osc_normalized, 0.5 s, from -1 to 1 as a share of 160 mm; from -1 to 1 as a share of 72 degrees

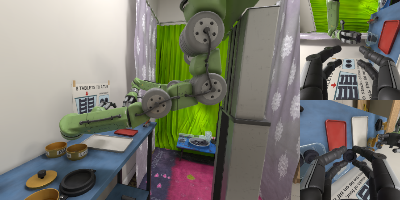R 483 -126 127, 0 72 -70, -1 70 72, 10, tips 19 -14 146, 18 13 146, -18 12 146, -18 -13 146. L 488 58 164, 0 -100 0, 0 0 -100, 39, tips 18 27 147, 18 -27 147, -18 -27 147, -18 27 146. Base. Camera 99 698 338, 27 -95 -15, -96 -28 3

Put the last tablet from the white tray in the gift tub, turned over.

[0.062, -0.361, -0.147, -0.387, -0.004, 0.003, 1.00, 0.000, 0.000, 0.000, 0.000, 0.000, 0.000, 0.000, 0.000, 0.000, 0.000, 0.000, 0.000, 0.000, 0.000, 0.000, 0.000, 0.000, 0.000, 0.38, 0.000, 0.000, 0.000, 0.000, 0.000, 0.000, 0.000, 0.000, 0.000, 0.000, 0.000, 0.000, 0.000, 0.000, 0.000]
